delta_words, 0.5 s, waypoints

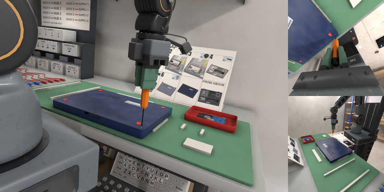R 14 97 471, 0 100 0, 53 0 -85, 18. Base. Camera 257, 3 27 96, 99 -12 0

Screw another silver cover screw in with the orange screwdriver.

R right 1 down 3 away 6 cw 62 close 9 B500500500
